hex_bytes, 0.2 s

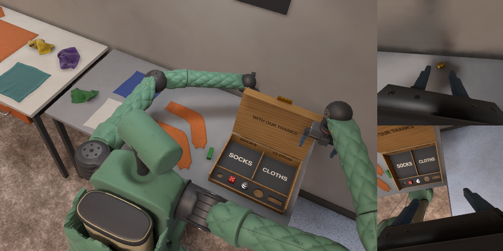R 538 1002 711, 0 100 0, 91 0 -42, 110. L 422 1359 1339, 27 89 36, 80 0 -59, 45. Base. Camera 2258, 3 78 63, 100 -4 0

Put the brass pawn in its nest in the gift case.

7FC7FF7FF80080080000081C82E821800800800968800800800
